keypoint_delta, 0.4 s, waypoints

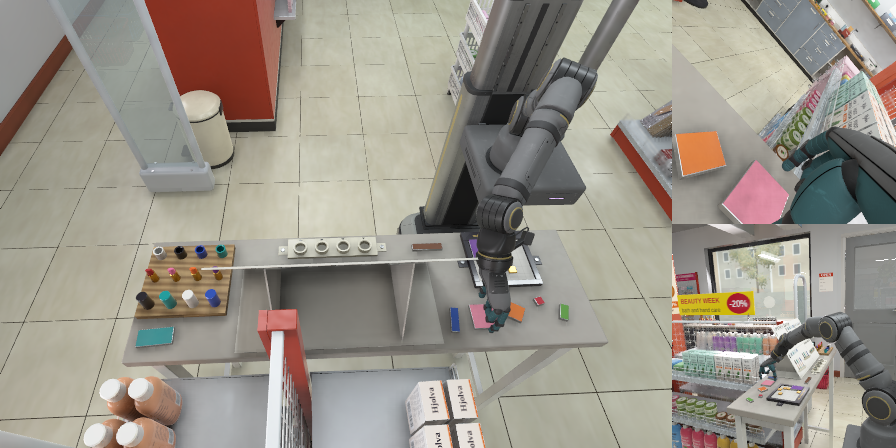R 315 740 324, -1 100 0, 4 0 -100, 43, tips 13 1 105, 13 77 106, 5 37 62. Base. Camera 1631, 1 81 59, 100 -1 0

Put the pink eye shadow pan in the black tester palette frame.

R500519499500500496500500505t500500500i500499500m500500500 B500500500
